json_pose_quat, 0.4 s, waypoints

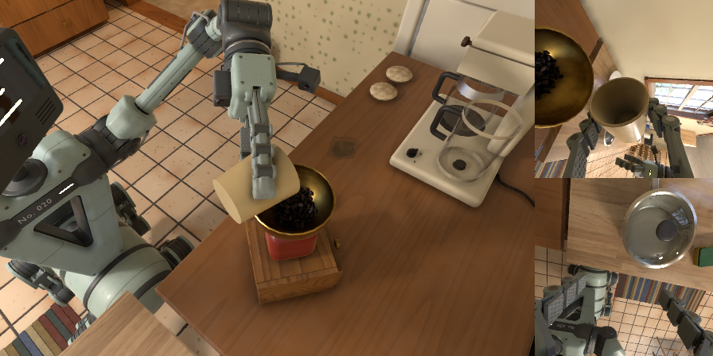R 467 -215 1115, 0 0 -100, 0 -100 0, 116. L 607 164 1207, 63 -68 -37, 40 -13 91, 63. Camera 765 -1 1537, -39 46 -80, 78 63 -2
{"right": {"position": [0.467, -0.215, 1.115], "rotation": [0.000, -1.000, 0.000, 0.000], "gripper": 0.116}, "left": {"position": [0.607, 0.164, 1.207], "rotation": [0.540, 0.735, 0.381, 0.151], "gripper": 0.063}}

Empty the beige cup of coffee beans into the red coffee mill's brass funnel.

{"left": {"position": [0.623, 0.198, 1.212], "rotation": [0.444, 0.799, 0.330, 0.238], "gripper": 0.049}}
